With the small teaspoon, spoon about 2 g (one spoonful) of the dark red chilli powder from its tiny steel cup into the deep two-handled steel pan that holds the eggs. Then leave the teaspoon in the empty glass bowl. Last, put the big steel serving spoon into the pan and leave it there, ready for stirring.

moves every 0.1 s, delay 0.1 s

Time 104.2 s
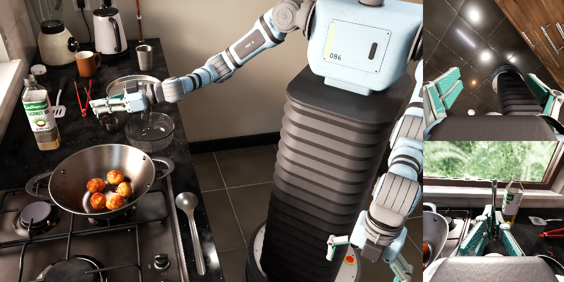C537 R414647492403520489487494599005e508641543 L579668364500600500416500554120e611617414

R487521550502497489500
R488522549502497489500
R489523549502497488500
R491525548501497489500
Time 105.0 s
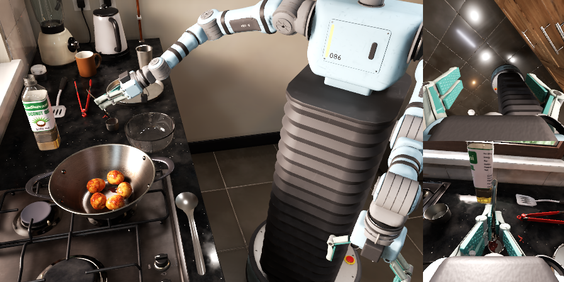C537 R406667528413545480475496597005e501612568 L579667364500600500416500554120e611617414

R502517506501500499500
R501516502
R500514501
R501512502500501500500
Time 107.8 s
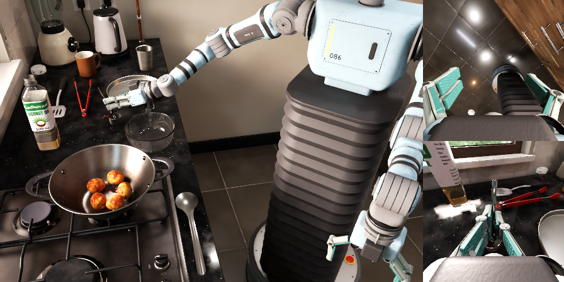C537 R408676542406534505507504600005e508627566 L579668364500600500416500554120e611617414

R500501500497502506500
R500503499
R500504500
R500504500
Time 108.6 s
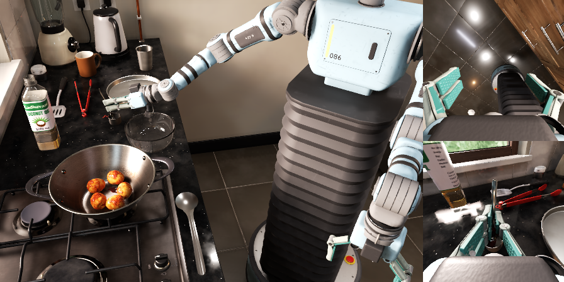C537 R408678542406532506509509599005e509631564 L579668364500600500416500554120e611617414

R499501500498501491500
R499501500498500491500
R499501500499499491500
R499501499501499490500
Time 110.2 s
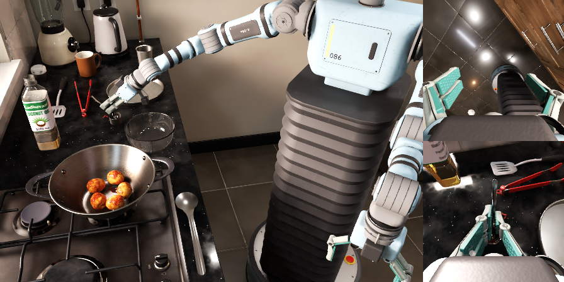C537 R406680541427569505507499600005e501622561 L579668364500600500416500554120e611617414

R497499499501498492500
R497498500501498493500
R497498500501499493500
R496497500500499491500
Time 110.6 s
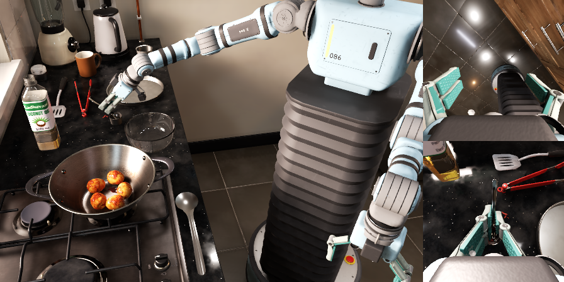C537 R404680541435576505503497600005e498622556 L579668364500600500416500554120e611617414

R496495500500500490500
R497493499500500493500
R498492499500500496500
R498491500500500497500
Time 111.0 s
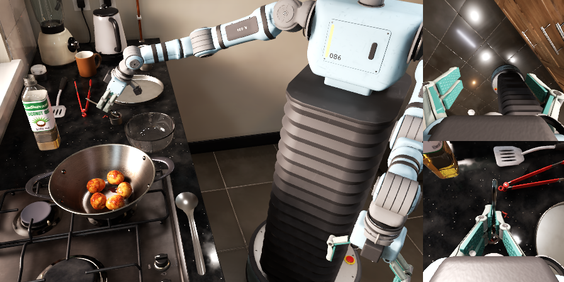C537 R403678540445583504502497600005e494620547 L579668364500600500416500554120e611617414

R498491501
hold
hold
hold
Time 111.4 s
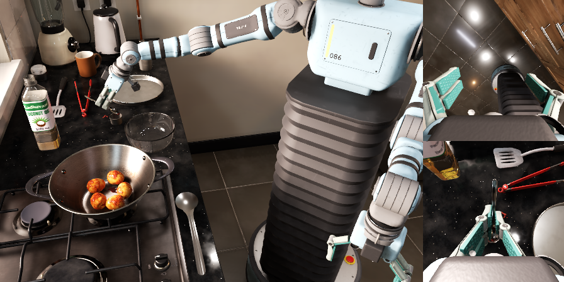C537 R402675541447584504502497600005e492617545 L579668364500600500416500554120e611617414

hold
R500498499500500499500
R502493493500500497500
R505488486500500494500
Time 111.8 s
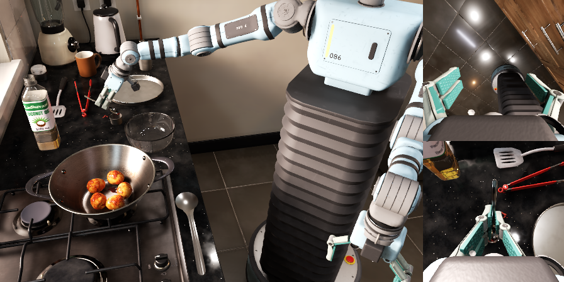C537 R402675540447585504502497600005e492617544 L579667364500600500416500554120e611617414

R507486481500500493500
R508486477499500493500
R508485470499500493500
R509484463499500493500
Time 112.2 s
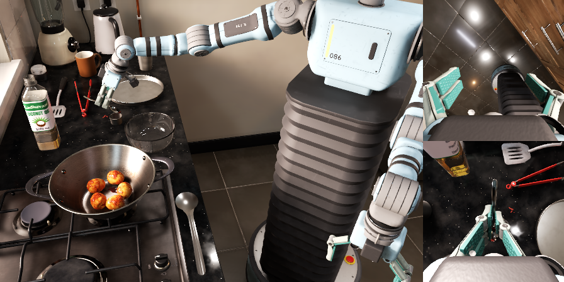C537 R405669532455589503502497600005e491615540 L579668364500600500416500554120e611617414

R511484457499500493500
R512484453500500494500
R512484451500500495500
R513484449499500496500
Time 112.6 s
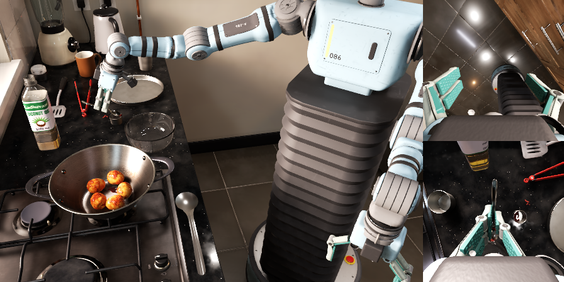C537 R410663514463593503502497600005e489613529 L579668364500600500416500554120e611617414

R514485448499500496500
R513486449
R513486450
R514486449
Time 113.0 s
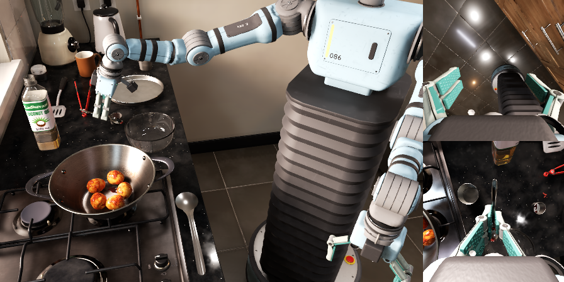C537 R415657494467594503502498600005e489611515 L579668364500600500416500554120e611617414

R515487449
R514488450500499501500
R514488451499499502500
R515488450499499504500
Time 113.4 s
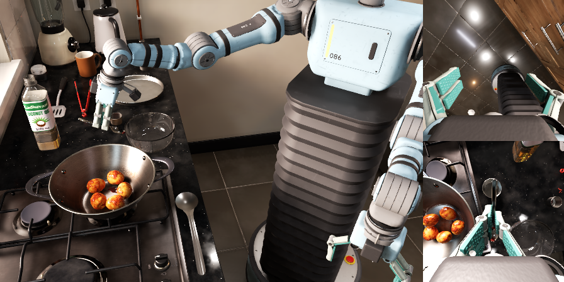C537 R421652473466594503501498600005e493607501 L579668364500600500416500554120e611617414

R514489450500499507500
R513491450500500509500
R511492453501500513500
R508492459501499517500
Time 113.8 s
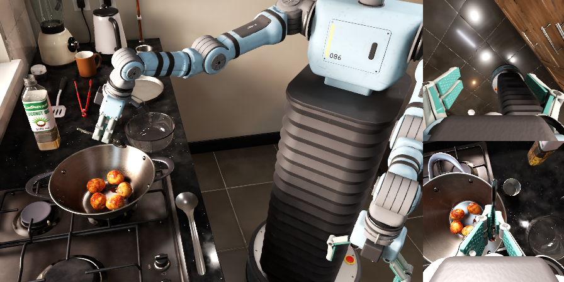C537 R427647452457590503501498600005e499604489 L579668364500600500416500554120e611617414

R505495469501499518500
R502496479501500519500
R500497488501500520500
R499497494501500521500
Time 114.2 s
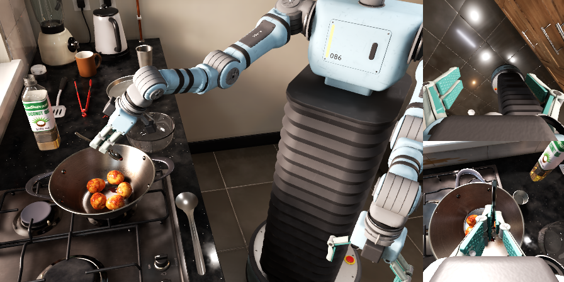C537 R429645441435576504502497600005e507611481 L579668364500600500416500554120e611617414

R499498498502500521500
R499498498502500521500
R499497498502500521500
R499497498502500521500
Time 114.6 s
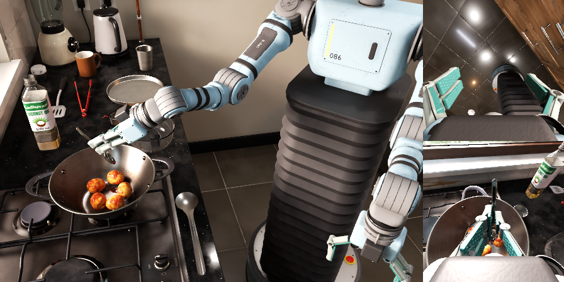C537 R429644439416554504502496600005e514624482 L579668364500600500416500554120e611617414

R499498498501500521500
R499497498501500521500
R501495498502500521500
R503493499502500521500
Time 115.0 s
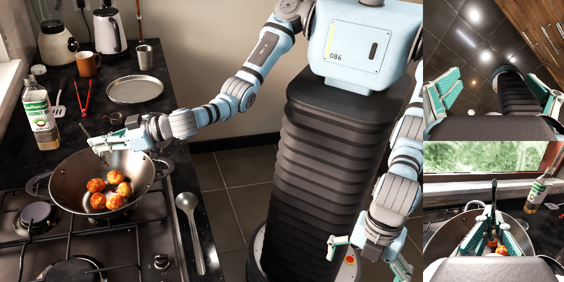C537 R429642437404528505504496600005e520632482 L579668364500600500416500554120e611617414

R507489499502500521500
R510486500502500520500
R511485501502500519500
R510486501501500516500
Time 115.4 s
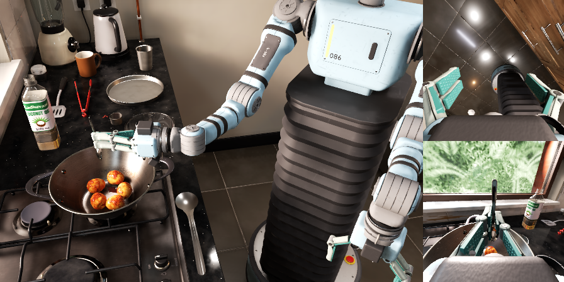C537 R432637437400499505505495600005e524636483 L579668364500600500416500554120e611617414

R507490501501500513500
R505493501501501510500
R502496501
hold
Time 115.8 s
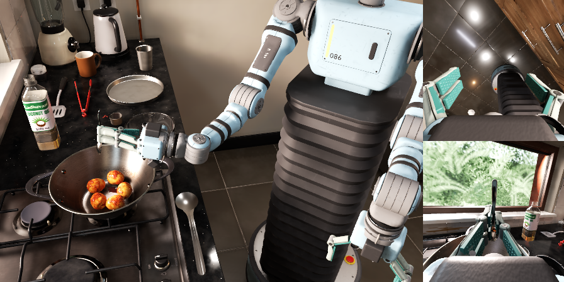C537 R435633436402483505506495600005e526637483 L579668364500600500416500554120e611617414

hold
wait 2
R500500501
R500500502
hold
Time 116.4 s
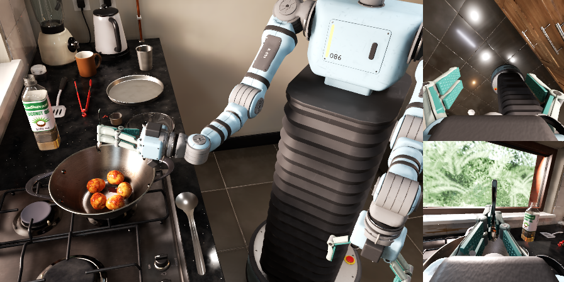C537 R435633437402483506507495600005e526637483 L579668364500600500416500554120e611617414

hold
hold
R500500506500500497500
R500501512499501493500
R501503520499501488500
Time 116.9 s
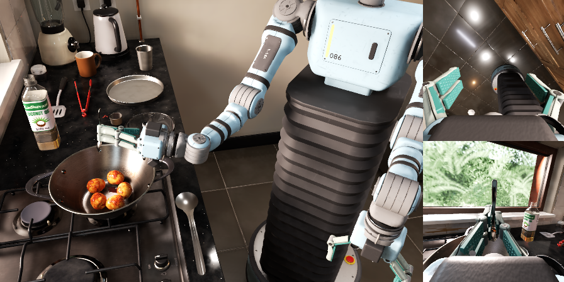C537 R435633438401484506506495600005e526638484 L579668364500600500416500554120e611617414

R502504526499502485500
R503506531498501482500
R502507533498501482500
R503510534499501481500
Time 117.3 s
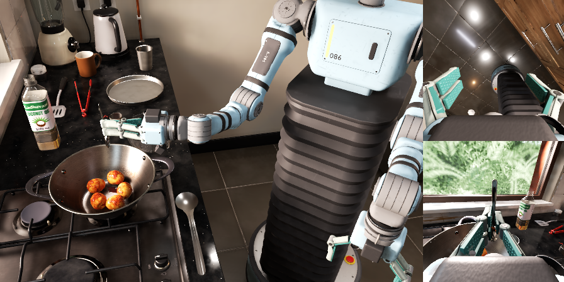C537 R435635448400505506506495600005e526645492 L579668364500600500416500554120e611617414

R503512534500501480500
R504514534500501479500
R504515534499501479500
R504518534499501479500
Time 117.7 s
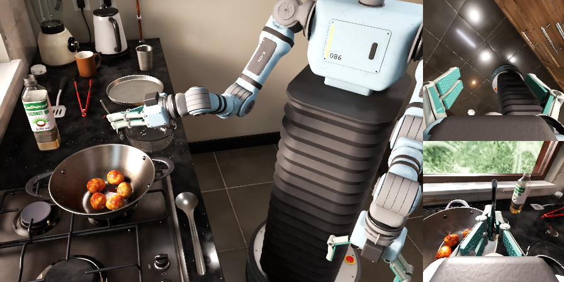C537 R437639461405532505503494600005e521648503 L579668364500600500416500554120e611617414

R505520534499500478500
R505521533500500479500
R506523533500500478500
R506524532500501478500
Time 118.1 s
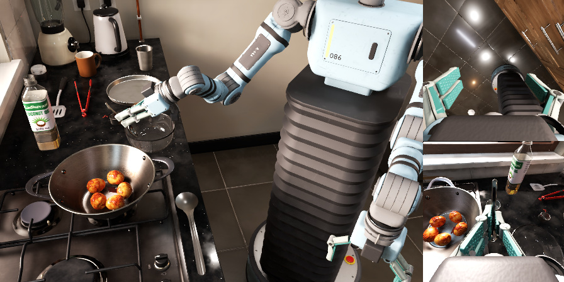C537 R439647475418558503500495600005e511645517 L579668364500600500416500554120e611617414

R507524532500500478500
R507524532499500479500
R508526533499500478500
R509528534499500478500
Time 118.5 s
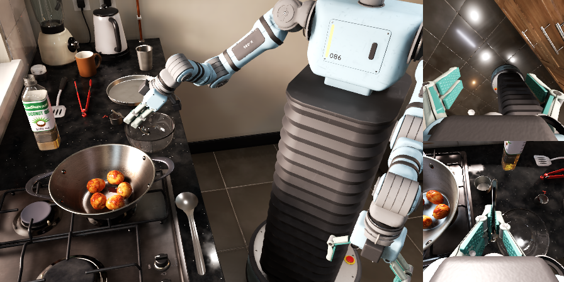C537 R441657487438578503497495600005e503638533 L579668364500600500416500554120e611617414

R509529534499500478500
R510531533499501479500
R509531531498501480500
R508529526498500484500
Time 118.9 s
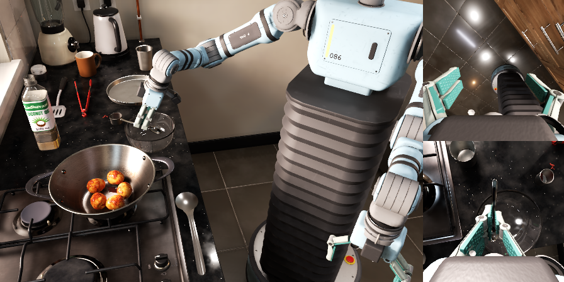C537 R445670500464593502495496600005e499628548 L579667364500600500416500554120e611617414

R507526520499500488500
R505522513500500493500
R502519506
R501517502
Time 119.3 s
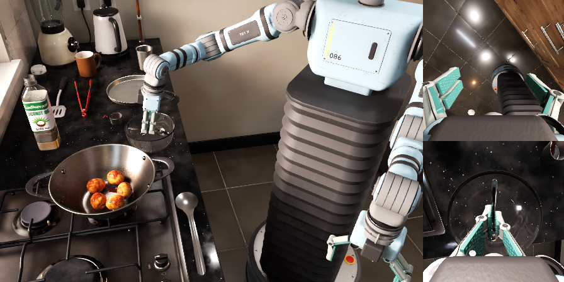C537 R448681509482598500495499600005e499626553 L579667364500600500416500554120e611617414

R501514500500500500518
R500509500
R500503500
hold
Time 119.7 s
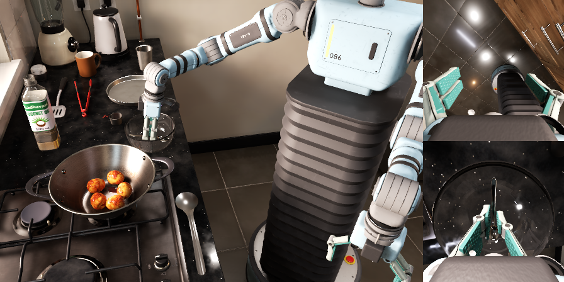C537 R448687509483598500495499600020e501629551 L579668364500600500416500554120e611617414

hold
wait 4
R500499499
hold
hold
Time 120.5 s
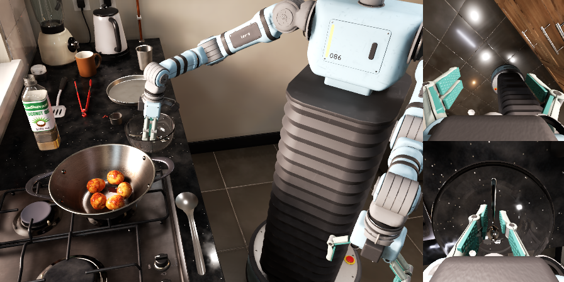C537 R448687509482598500495499600024e501629551 L579668364500600500416500554120e611617414

hold
R501490500
R501479499500501500516
R505469494498504498500
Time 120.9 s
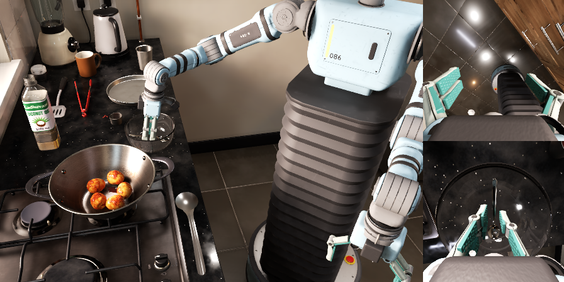C537 R448684509482598500495499600024e500628552 L579668364500600500416500554120e611617414

R510465486495507497500
R516463477493511495500
R521465471491513493500
R524472467490515492500
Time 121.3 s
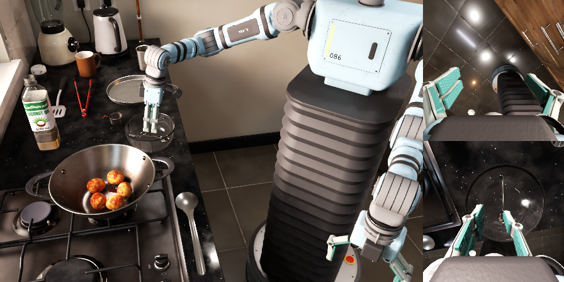C537 R453670502486599495507506600040e497622553 L579667364500600500416500554120e611617414

R525481465490516492500
R525489465490516492500
R525494464489516492500
R525497464489516493500
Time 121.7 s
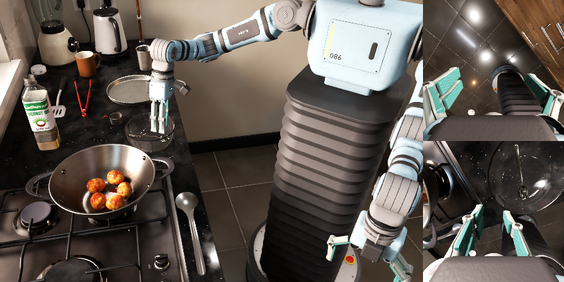C537 R463663488494598484530518594040e496624547 L579668364500600500416500554120e611617414

R526499463490516493500
R526501463490517492500
R525503463489517492500
R524504463489516492500
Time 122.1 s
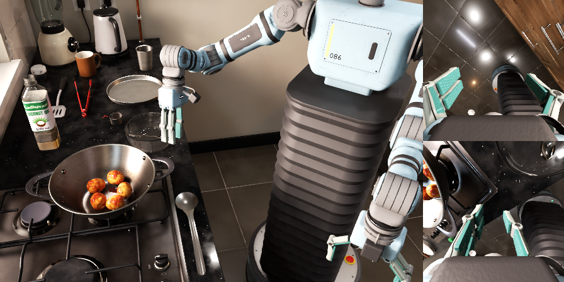C537 R474663474498596471553525581040e499632540 L579668364500600500416500554120e611617414

R524505463490516493500
R523505464490516493500
R522506464489516493500
R520507464489516493500
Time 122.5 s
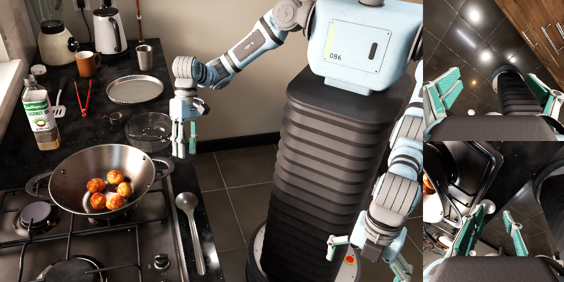C537 R484665459499591459573529562040e505641531 L579668364500600500416500554120e611617414

R518507464490516493500
R516508463490516493500
R514509462490516493500
R509511462489516493500
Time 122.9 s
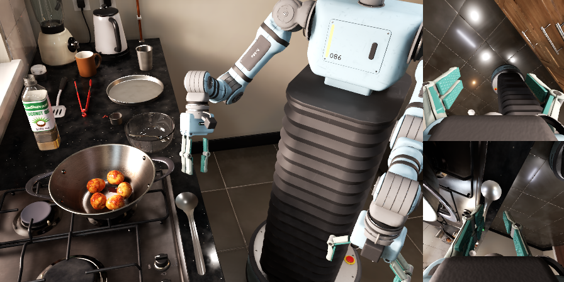C537 R491669444497585447587527540040e515649522 L579667364500600500416500554120e611617414

R504512463490516493500
R499514466491515494500
R494515470492513495500
R492514478493510497500
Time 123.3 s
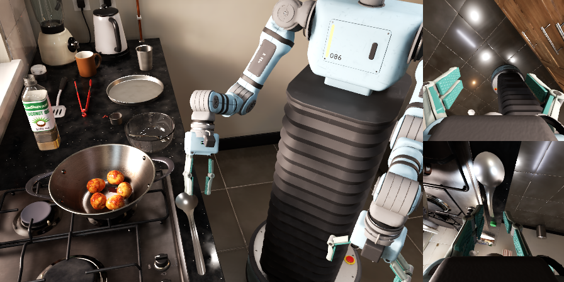C537 R492674429494579438596521518040e524653512 L579668364500600500416500554120e611617414

R492512485495507498500
R494507493
hold
R500500501499501501500
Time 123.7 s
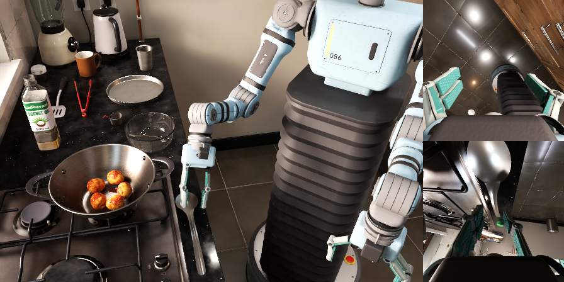C537 R489678423491576435598519509040e526653508 L579668364500600500416500554120e611617414

hold
hold
R499506497500500500494
R498513495
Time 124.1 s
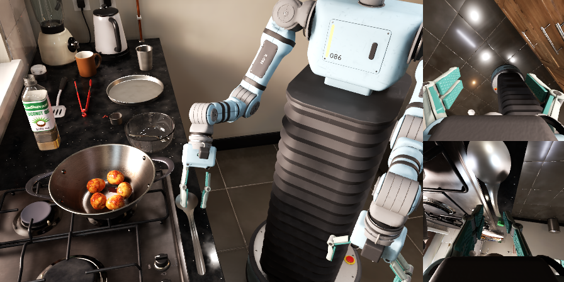C537 R489679423490575435598519508040e527653509 L579667364500600500416500554120e611617414

R497517495
R497518496
R498517496
R499514497
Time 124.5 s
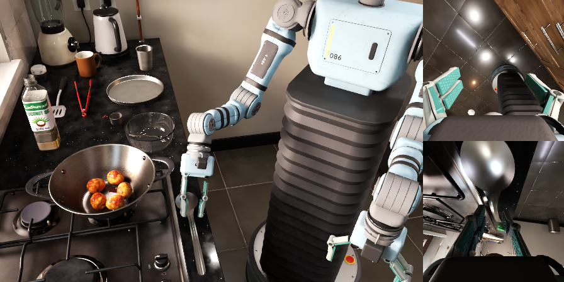C537 R488686421491575435598519508034e528653507 L579668364500600500416500554120e611617414

R499508498
hold
R500500500
R500500500500500500466
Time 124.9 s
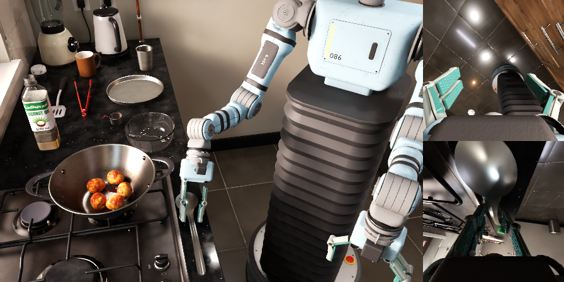C537 R488689420491575435598519508034e528653506 L579668364500600500416500554120e611617414

hold
hold
hold
hold
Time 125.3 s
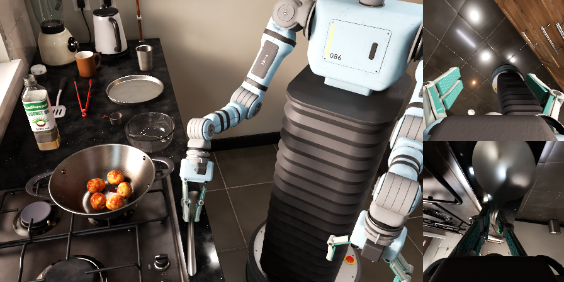C537 R488689420491575435598519508015e528653506 L579668364500600500416500554120e611617414

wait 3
R500495500
R500490500
R500491500
hold
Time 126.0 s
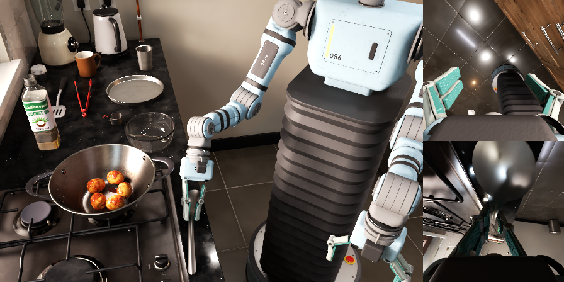C537 R488687420491575435598519508015e528653506 L579668364500600500416500554120e611617414

hold
R500499500
R500497500
R502489496499501500500
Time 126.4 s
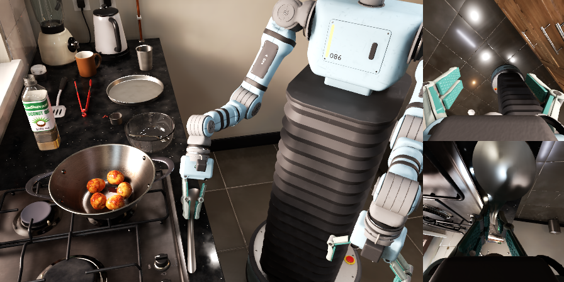C537 R488686420491575435598519508015e528653506 L579668364500600500416500554120e611617414

R503480492498503500500
R502467486498505501500
R498458481497506501500
R489453478496508501500
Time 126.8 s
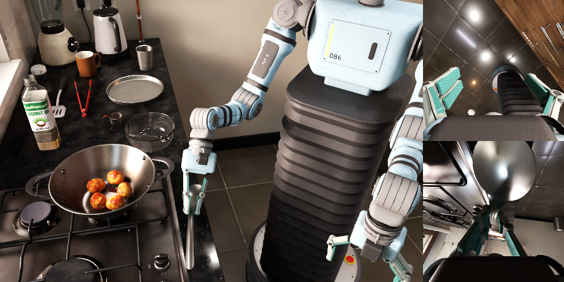C537 R489676416487573433598520502015e529652503 L579668364500600500416500554120e611617414

R481451477495509500500
R472453480495510501500
R464457484495511502500
R456463491494512502500
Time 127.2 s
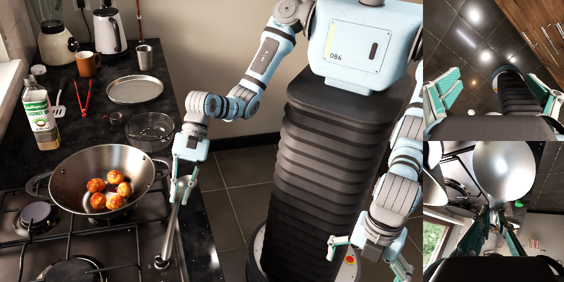C537 R480657407478569432597520489015e524644492 L579668364500600500416500554120e611617414

R450468497494512502500
R445478504494512503500
R442487510494511504500
R443498515493511504500
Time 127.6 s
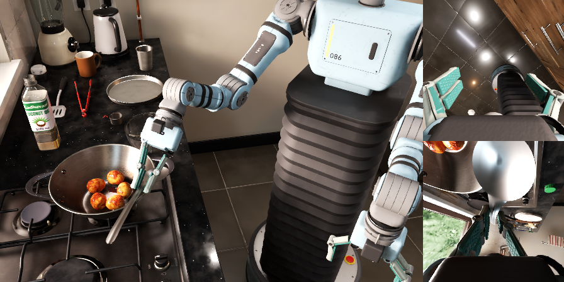C537 R459645406466564431594520472015e515633488 L579668364500600500416500554120e611617414

R444507518492512504500
R447518521492512504500
R453526523493511504500
R461529522493510504500
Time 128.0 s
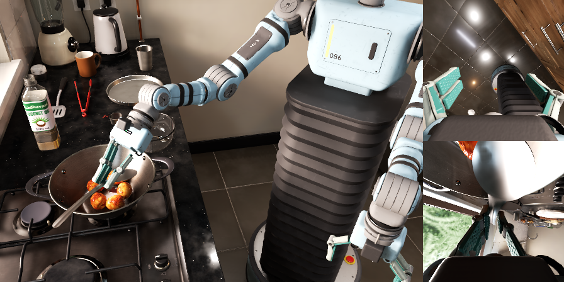C537 R436650412453555431588520456015e507628492 L579668364500600500416500554120e611617414

R469529519494509504500
R478526516496507503500
R487520511498505501500
R494512507500503501500
